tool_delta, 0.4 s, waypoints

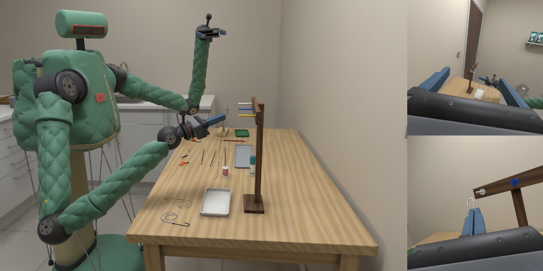R 63 251 1087, 92 -29 26, 29 4 -96, 1. L 47 -62 1574, 23 7 -97, -97 8 -23, 110. Camera 562, 0 28 96, 100 2 0

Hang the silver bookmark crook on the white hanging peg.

R513508519499516495499 L500500500500500500500
